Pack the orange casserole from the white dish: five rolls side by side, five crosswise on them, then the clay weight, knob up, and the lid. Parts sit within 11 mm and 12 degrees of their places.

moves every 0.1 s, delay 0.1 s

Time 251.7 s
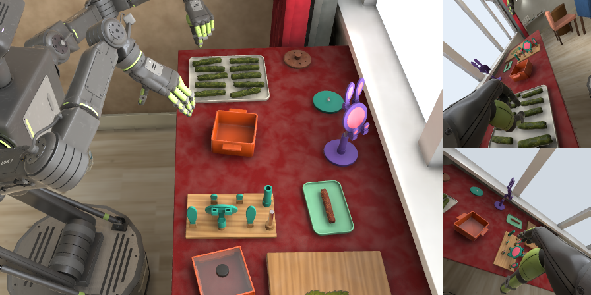C549 R466703463499600500599501488096t515488623i521606624m504606625r487607622l472604602e424671392 L481753583507597477464524590000t516465622i517442623m506457573r490460564l479461558e403732600

L507513501505509502500
L507512500506508502500i499497501
L507510499506508502500
L506509499507508502500
L506508499507507502500
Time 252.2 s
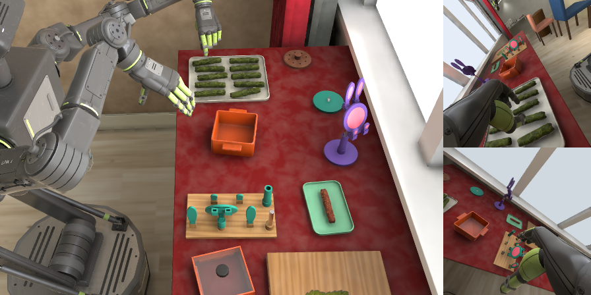C549 R466703463499600500599501488096t515488623i521606624m504606625r487607622l472604602e424671392 L485760584500599486479513597013t515473624i515433625m506456574r490460566l479461560e416734594

L505508499507507501500
L505508499507507500500
L503506499506506500500
L502505498505506499500
L501503498504505498500
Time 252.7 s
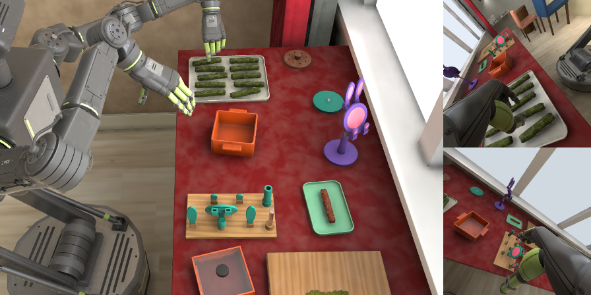C549 R466703463499600500599501488096t515488623i521606624m504606625r487607622l472604602e424671392 L488765584498600498492502600014t515474624i515433625m506456574r490460566l479461560e422733590

L500501498502504498500
L499500499501503499500
L499500499
hold
hold
hold
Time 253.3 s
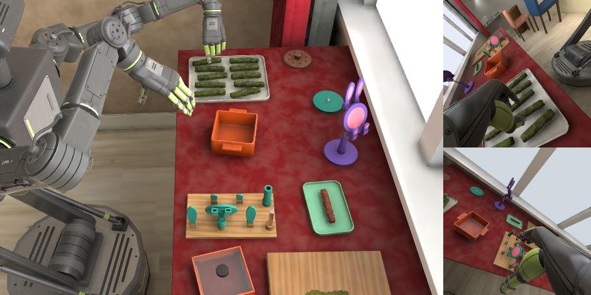C549 R466703463499600500599501488096t515488623i521606624m504606625r487607622l472604602e424671392 L488766584500600500496500600014t515474624i515433625m506456574r490460566l479461560e422733590

hold
hold
L498497498
hold
L498498499
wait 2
L501501488500496500500
L504503476500493500500
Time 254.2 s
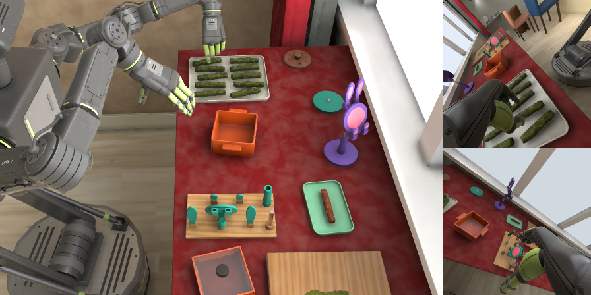C549 R466703463499600500599501488096t515488623i521606624m504606625r487607622l472604602e424671392 L488765583500600500495500600014t515474624i515433625m506456574r490460566l479461560e421734590

L505505473500493500500
L504505477500494500500
L502503486500496499500
L500500495500498499500
hold
